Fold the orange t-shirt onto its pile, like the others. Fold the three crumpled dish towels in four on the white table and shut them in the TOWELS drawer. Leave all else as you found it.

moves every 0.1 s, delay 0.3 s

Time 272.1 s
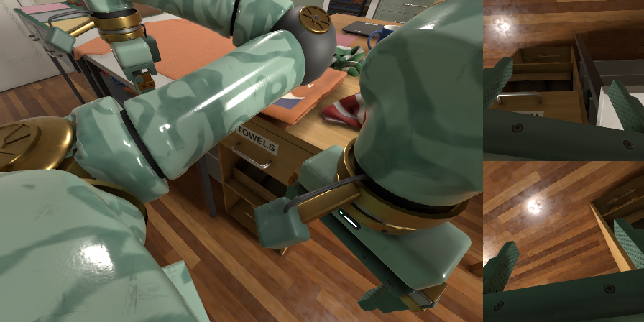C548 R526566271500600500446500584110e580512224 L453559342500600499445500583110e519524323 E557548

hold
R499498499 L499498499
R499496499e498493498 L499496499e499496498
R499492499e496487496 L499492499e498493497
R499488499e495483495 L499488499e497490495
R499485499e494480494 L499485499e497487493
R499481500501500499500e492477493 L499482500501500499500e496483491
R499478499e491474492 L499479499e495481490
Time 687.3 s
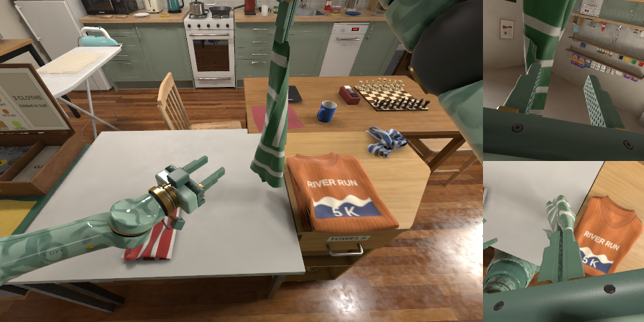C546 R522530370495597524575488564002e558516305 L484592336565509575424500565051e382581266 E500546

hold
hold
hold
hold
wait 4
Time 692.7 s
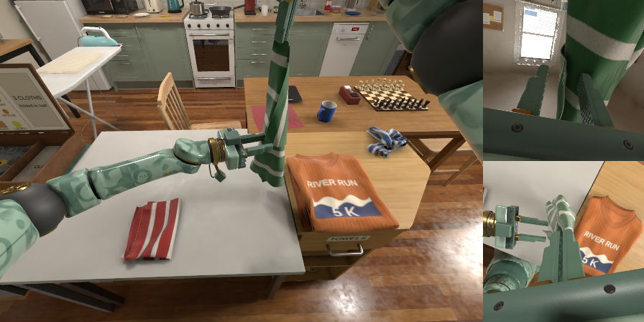C546 R522530370495597524575488564002e558516305 L521589354595506530470500595035e410575295 E500546

hold
hold
hold
L500500499500500500494
hold
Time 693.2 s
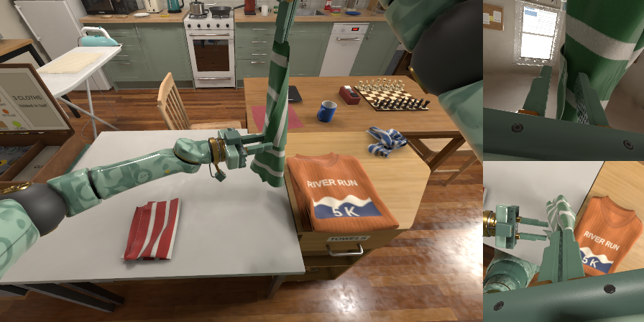C546 R522530370495597524575488564002e558516305 L521588354595506530470500595028e410575295 E500546

L500499499500500500494
hold
L500499499500500500484
hold
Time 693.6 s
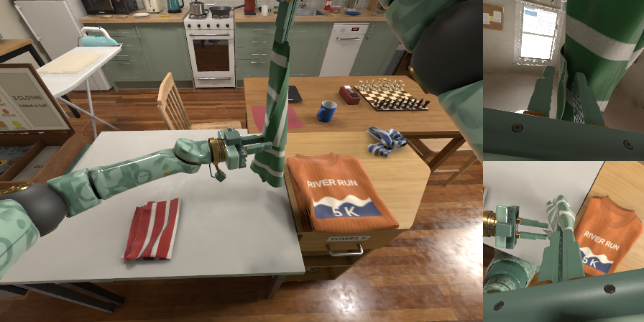C546 R522530370495597524575488564002e558516305 L521589354595506530470500595016e410575295 E500546

hold
hold
hold
hold
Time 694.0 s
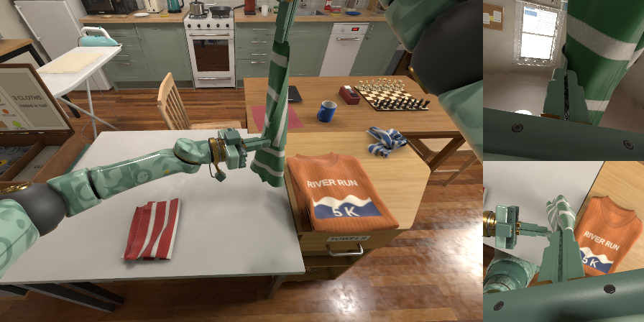C546 R522530370495597524575488564002e558516305 L521588354595506530470500595002e410575295 E500546

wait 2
Le502506497
hold
Le504513494
L501499499e505516493
Le506517492
Le506516492
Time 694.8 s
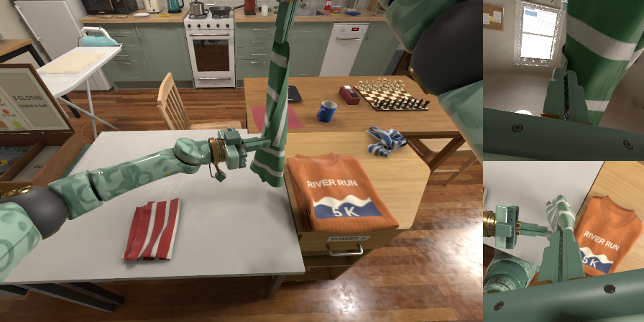C546 R522531370495597524575488564002e558516305 L521589354595506530470500595002e410576294 E500546

Le508517491
L501500499e510519490
R500500500500501500500 L499500499e507515491
R501500500500504501500 L496500499501500502500e499505496
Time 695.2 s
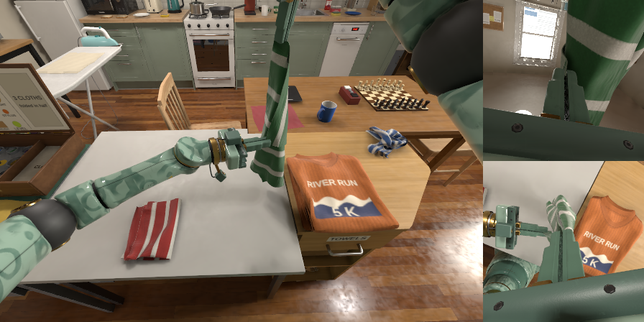C546 R522531370495597524575488564002e558516305 L521588354595506530470500595002e413583291 E500546

R501499499501507503500 L491499500502499504500
R501500499501511504500 L487498500502499505500
R502501499501513504500 L486498500501499506500
R502501499500514504500 L486498501502499507500
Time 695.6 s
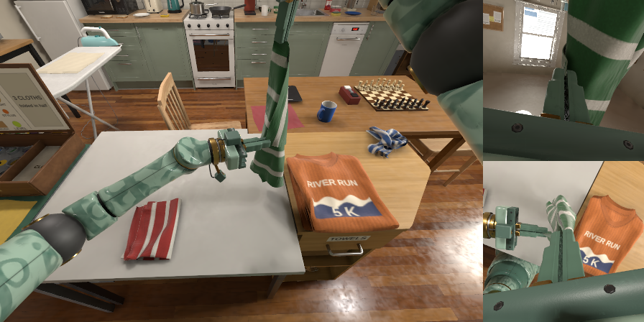C546 R522531370495597524577488563002e558516305 L520588354595507530470499595002e415588288 E500546

R502501499500514504500 L486497501502498507500e486487502
R502500500501514504500 L486496501502498506500e486487501
R502501499501514504500 L486496500502499506500e486485502
R503501499501514504500 L486496501502499507500e486483502
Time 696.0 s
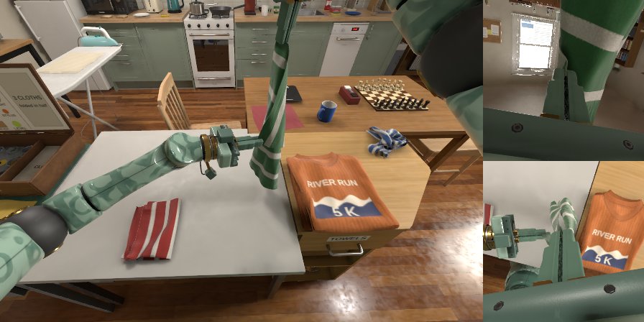C546 R523531370494596527588492548002e561517305 L515588354594514532468494595002e408582289 E500546

R503501500500514504500 L487496501501498507500
R502501500500514504500 L487495502502498507500
R502501499501514504500 L487495501502499506500
R502501499501514504500 L486495502502499507500
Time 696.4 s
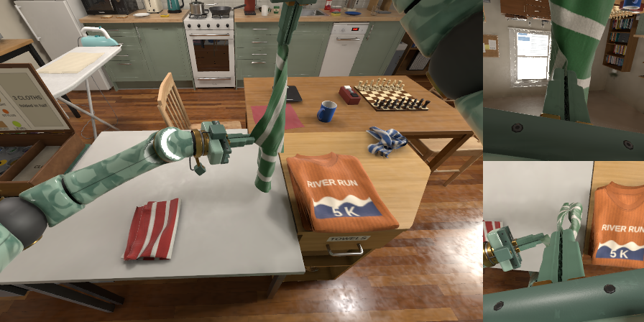C546 R524532370494595529596497529002e565517305 L509587355591522535467488594002e402577290 E500546

R502502499500514504500 L487494502502499507500
R502502499500514504500 L487495502502498507500
R502501499501514504500 L488495501501498506500
R502501499501514504500 L488494502502498506500
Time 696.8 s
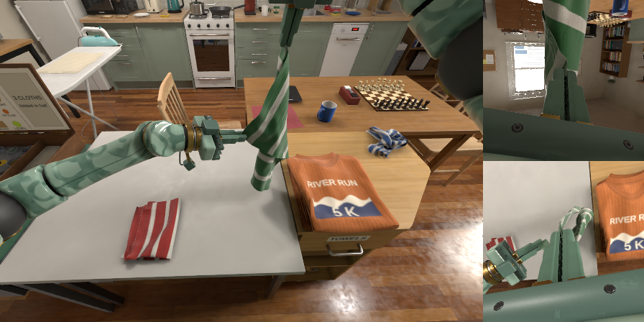C546 R525533370495595531600503508002e567518305 L503585356588529537466483593002e398570290 E500546

R502501499501514504500 L488494502502498507500
R502502500501514504500 L488494502502499507500
R503502500501514505500 L488493502502499508500
R502502499502513505500 L488493502502498509500
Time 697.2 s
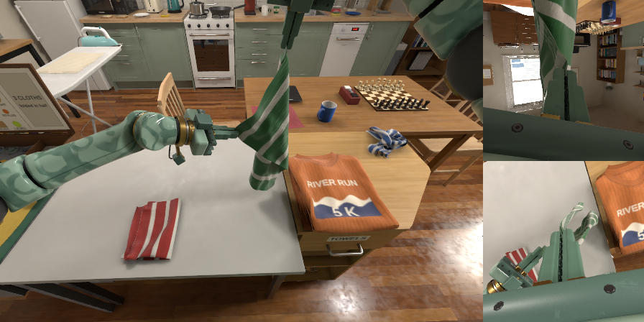C546 R525534370496594533599509488002e570518305 L498583357584537540466477591002e394565290 E500546

R503502499503513505500 L488492503503497510500
R503502498504513506500 L488491503503497510500
R502503498504513506500 L489490504502498510500e497479503
R502503499503513506500 L489490504502498510500e497476503
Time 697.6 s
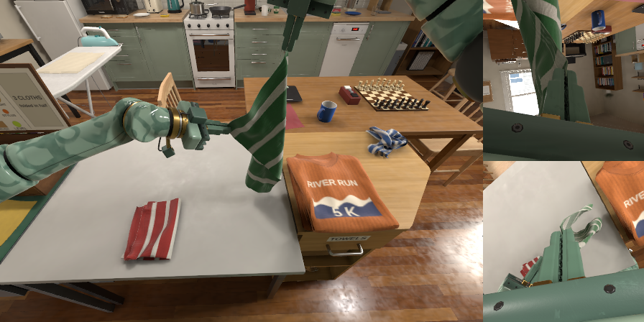C546 R526535370497593536594516469002e573518304 L493581358578545543467471590002e392560290 E500546

R502502499503513506500 L488489504503498510500e498478503
R503503498503513506500 L488489504503498510500
R503503498503513506500 L489488504503497510500
R503503498503513506500 L490487504502497510500
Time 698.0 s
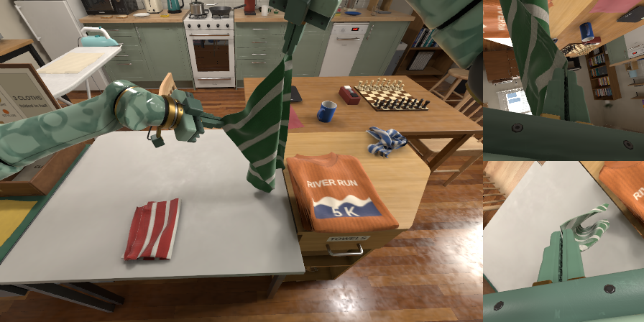C546 R527536369496591542584525453002e577520304 L488577360569554548469463587002e390552292 E500546

R502503498504513506500 L490487504502498510500
R502503498504513506500 L490487505503498510500
R503504499503513506500 L490486505503497510500
R502504499503513506500 L491486504503497510500
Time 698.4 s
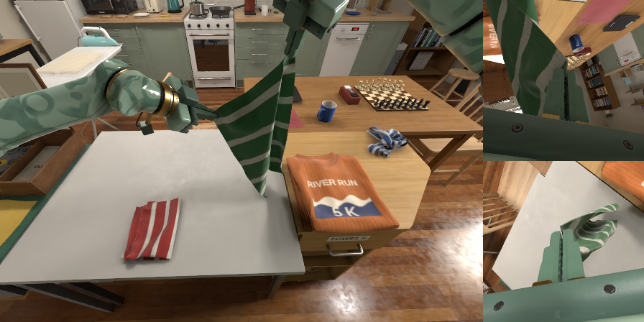C546 R528538369497588547571535439002e581520303 L483572362559561552472455585002e390544292 E500546

R503504499503513506500 L492486504503498510500
R502504499504512506500 L493486504503498511500
R502504499505511507500 L493485503503497512500
R502504499505511508500 L493484503503496513500
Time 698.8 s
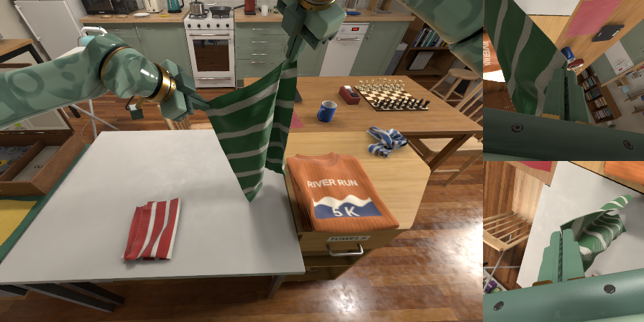C546 R529540368499585552555544429002e584521302 L479567364548567557476448582002e391537294 E500546

R503505499505511508500 L494484503503497513500
R502505500505511508500 L494483503504497513500e511474503
R502505500506510509500 L495483503504497513500
R502505499506510509500 L495481503504496513500
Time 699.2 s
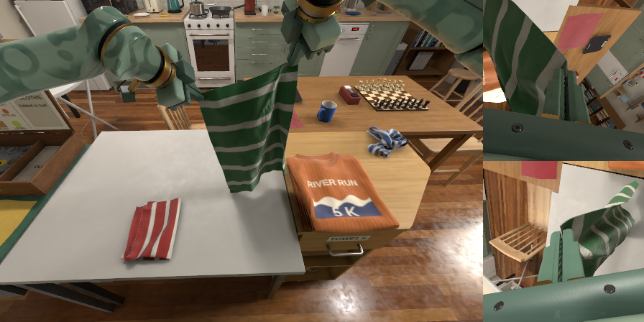C546 R530541368500581558538554425002e588523302 L476561366534571561483441578002e395529295 E500546

R503506499505511509500 L496481502503496513500
R503506500505511508500 L495481502503497514500
R502505500505509507500 L495483502503497512500
R501504499504507506500 L497486502503498509500
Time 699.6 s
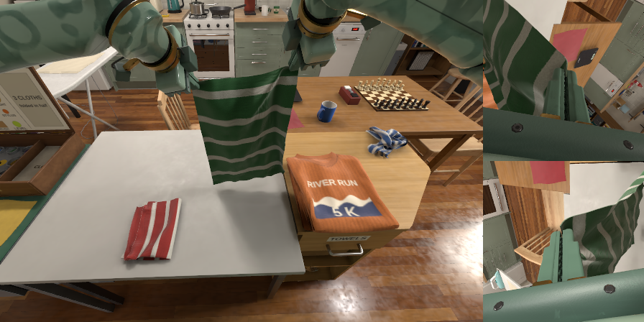C546 R531544368500576565519564425002e591525301 L473555368518572567491434574002e400519296 E500546

R501502499503505504500 L499491501502499506500
hold
hold
hold
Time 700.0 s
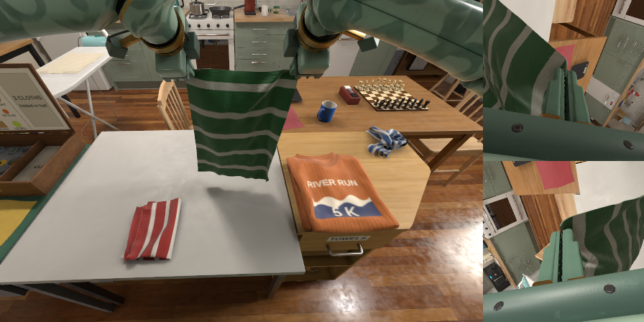C546 R532547368501572570502570428002e594528300 L472548369503571570500430571002e405511296 E500546

L500499499
hold
R500500499
hold
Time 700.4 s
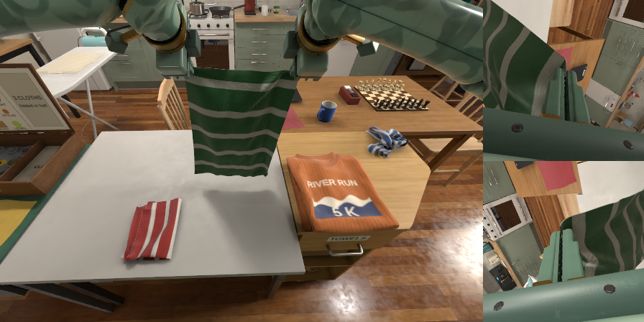C546 R532547368501571571499571429002e594528300 L472547369501571571501429571002e406510296 E500546

hold
hold
hold
hold
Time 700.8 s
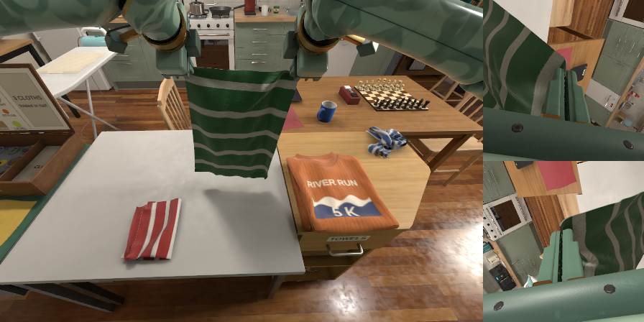C546 R532547368501571571499571429002e594528300 L472547369501571571501429571002e406510296 E500546

hold
hold
hold
hold
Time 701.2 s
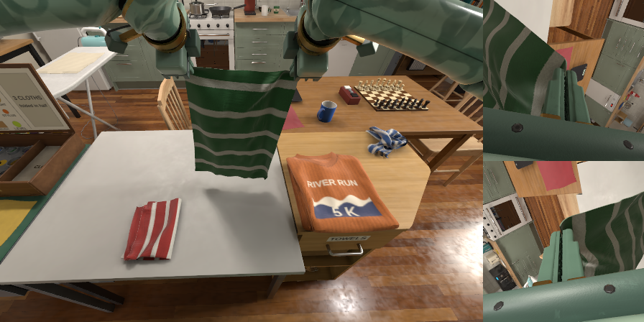C546 R532547368501571571499571429002e594528300 L472547369501571571501429571002e406510296 E500546

hold
hold
hold
hold
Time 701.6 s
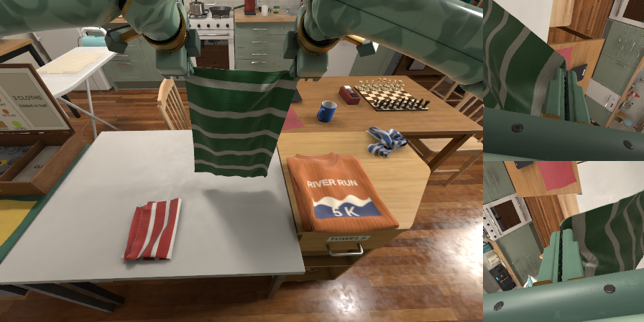C546 R532547368501571571499571429002e594528300 L472547369501571571501429571002e406510296 E500546

hold
hold
hold
hold
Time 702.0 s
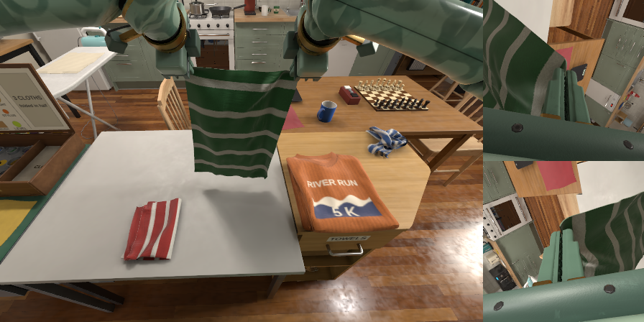C546 R532547368501571571499571429002e594528300 L472547369501571571501429571002e406510296 E500546

hold
hold
hold
hold
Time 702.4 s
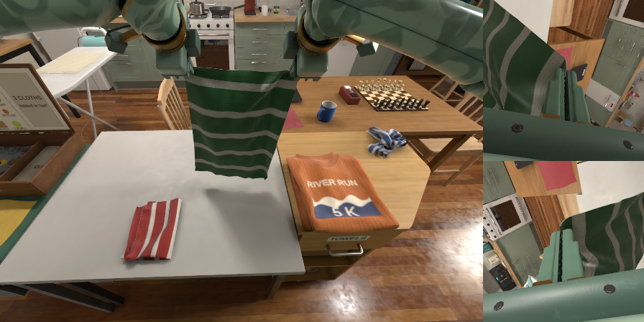C546 R532547368501571571499571429002e594528300 L472547369501571571501429571002e406510296 E500546

hold
hold
hold
hold
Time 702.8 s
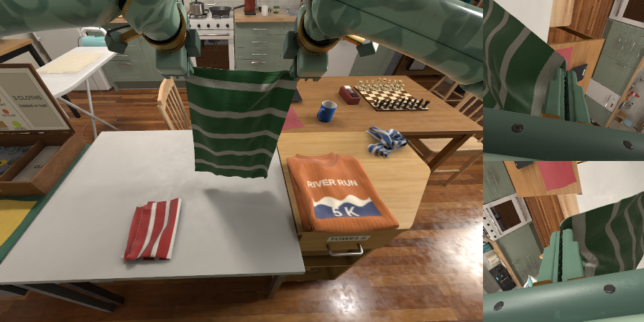C546 R532547368501571571499571429002e594528300 L472547369501571571501429571002e406510296 E500546

hold
hold
hold
hold
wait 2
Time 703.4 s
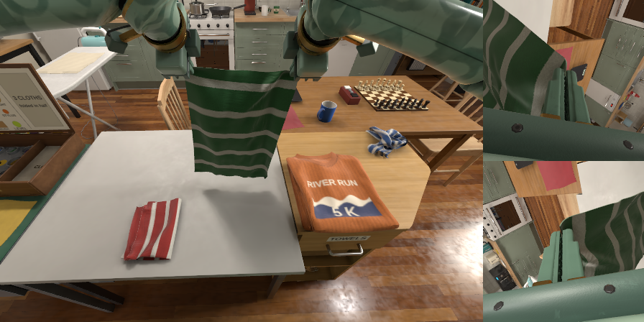C546 R532547368501571571499571429002e594528300 L472547369501571571501429571002e406510296 E500546

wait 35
R499501499 L502488499501500499500
R498503499500501498500 L505475499
R497505499500501497500 L507465498502501498500
R496506499500502497500 L508461498503502497500
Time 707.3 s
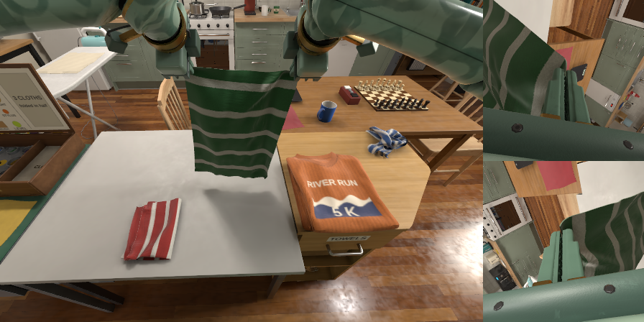C546 R532547368501571571499571429002e594528300 L472547369501571571501429571002e406510296 E500546

R496507499500502497500 L507462499503502496500
R497505499500502496500 L506467499503501496500
R498504500500502496500 L505473499503501496500
R498503500500501497500 L504480499503502496500
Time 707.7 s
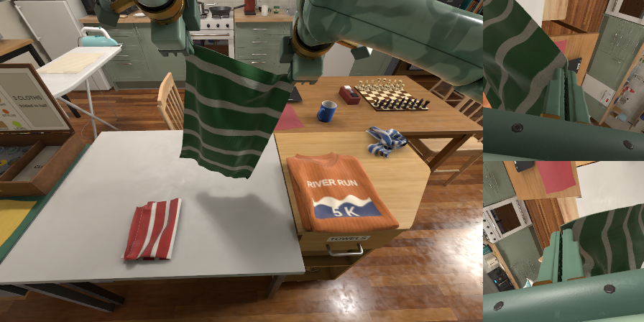C546 R531549368505571571501571429002e592528301 L474534369504569572500428569002e408506295 E500546

R498502499500501497500 L503486499503502496500
R499501499500502497500 L501491499503501497500
R500500499501501499500 L501497500
R501500499501499501500 L500502500500500501500e502496499
